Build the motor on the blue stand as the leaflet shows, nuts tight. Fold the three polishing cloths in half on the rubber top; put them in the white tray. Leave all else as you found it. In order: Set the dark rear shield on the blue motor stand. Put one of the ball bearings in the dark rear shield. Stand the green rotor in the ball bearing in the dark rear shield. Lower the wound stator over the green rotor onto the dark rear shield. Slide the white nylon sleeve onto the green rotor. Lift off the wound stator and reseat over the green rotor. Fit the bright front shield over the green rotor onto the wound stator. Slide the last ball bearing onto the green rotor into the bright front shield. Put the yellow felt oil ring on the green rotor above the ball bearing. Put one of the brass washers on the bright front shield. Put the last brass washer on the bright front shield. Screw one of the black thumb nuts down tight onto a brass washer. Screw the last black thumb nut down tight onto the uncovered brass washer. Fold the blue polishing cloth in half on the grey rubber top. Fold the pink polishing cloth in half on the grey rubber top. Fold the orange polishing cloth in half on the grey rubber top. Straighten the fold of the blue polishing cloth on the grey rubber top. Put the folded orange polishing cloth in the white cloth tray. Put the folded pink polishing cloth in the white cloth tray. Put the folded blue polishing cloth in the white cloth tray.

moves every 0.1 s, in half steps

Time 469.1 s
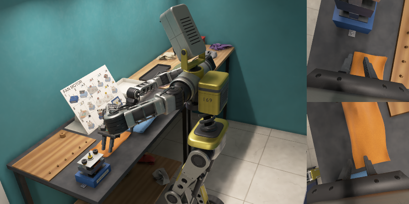C528 R445736601479593469413496549035e501692675 L421736558479593469413497549033e448663508

R500500500 L500500500
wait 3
R500508500 L500508500
R500518502 L500518500
R500522502 L500522500
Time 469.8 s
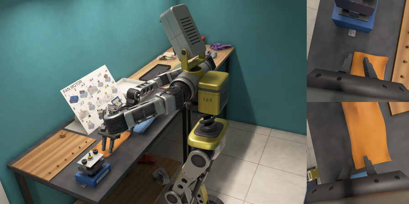C528 R445738601479593469413496549035e501693675 L421738558479593469413497549033e448664508

R500520500 L500520500
R500518500 L500516500e496496506
R500514500 L500514500e495498508
R500510500 L500508502
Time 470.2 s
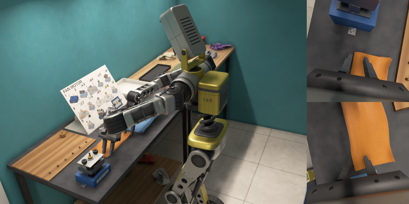C528 R445742601479593469413496549035e502695675 L421741557479593469413497549033e447664509

R500506500 L500506500
hold
hold
hold
R500502498500500500494 L502502500500500500496
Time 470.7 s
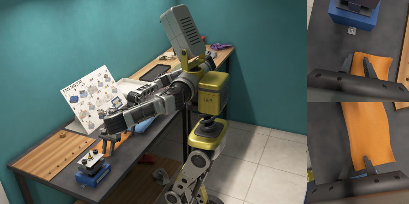C528 R445742601478593469413496549035e502695675 L421742558479593469413497549033e447664509

R502502498500500500489 L502502498500500500491
R504502496 L504502498
R506502498500500498493 L504502496500500500486
R506502497 L504502496
